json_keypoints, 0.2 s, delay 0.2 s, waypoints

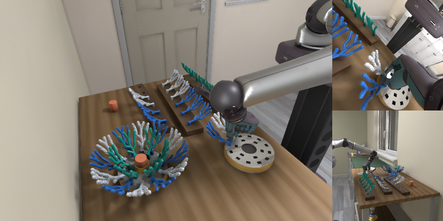R 456 114 43, 3 -6 -100, -94 -35 -1, 3, tips 15 35 124, 16 61 125, 7 45 62, -10 42 56, -22 41 51. Base. Camera 810 531 508, -25 -78 -57, -94 34 -6
{"arm": {"points": [452.0, 121.4, 162.7, 466.6, 117.7, 43.1, 444.9, 109.6, 43.0], "thumb": [15.3, 34.8, 123.6], "index": [15.8, 60.6, 125.0], "middle": [6.9, 45.2, 62.4], "ring": [-9.8, 42.5, 55.9], "little": [-22.0, 41.4, 50.7]}, "base": [0.0, 0.0, 0.000]}

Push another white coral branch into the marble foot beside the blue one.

{"arm": {"points": [453.0, 117.7, 181.0, 471.2, 115.3, 61.5, 443.0, 104.9, 61.2], "thumb": [15.3, 29.8, 123.6], "index": [14.8, 65.6, 125.0], "middle": [6.9, 45.2, 64.4], "ring": [-9.8, 39.5, 58.9], "little": [-21.5, 41.0, 51.1]}, "base": [-0.7, 0.0, 0.000]}
